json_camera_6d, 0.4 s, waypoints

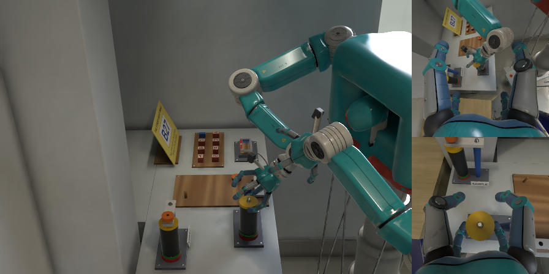R 109 175 1533, -73 59 34, 47 8 88, 72, tips 0 -43 123, 42 0 123, 0 42 123, -43 0 123. L 222 46 1299, -18 16 97, 83 -50 24, 126, tips 0 73 123, 73 0 123, 0 -73 123, -73 0 123. Base. Camera 1091, -4 -86 -51
{"right": {"position": [0.109, 0.175, 1.533], "rotation": [-0.493, -0.803, 0.335, 0.468, 0.080, 0.880], "gripper": 0.072, "thumb": [0.000, -0.043, 0.123], "index": [0.042, 0.000, 0.123], "middle": [0.000, 0.042, 0.123], "ring": [-0.043, 0.000, 0.123]}, "left": {"position": [0.222, 0.046, 1.299], "rotation": [-0.521, -0.853, 0.042, 0.834, -0.498, 0.239], "gripper": 0.126, "thumb": [0.000, 0.073, 0.123], "index": [0.073, 0.000, 0.123], "middle": [0.000, -0.073, 0.123], "ring": [-0.073, 0.000, 0.123]}, "base": [0.000, 0.000, 0.000]}

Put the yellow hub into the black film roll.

{"right": {"position": [0.109, 0.175, 1.536], "rotation": [-0.494, -0.804, 0.331, 0.469, 0.074, 0.880], "gripper": 0.092, "thumb": [0.000, -0.065, 0.123], "index": [0.065, 0.000, 0.123], "middle": [0.000, 0.042, 0.128], "ring": [-0.041, 0.000, 0.127]}, "left": {"position": [0.222, 0.045, 1.299], "rotation": [-0.521, -0.853, 0.042, 0.834, -0.497, 0.240], "gripper": 0.126, "thumb": [0.000, 0.073, 0.123], "index": [0.073, 0.000, 0.123], "middle": [0.000, -0.073, 0.123], "ring": [-0.073, 0.000, 0.123]}, "base": [0.000, 0.000, 0.000]}
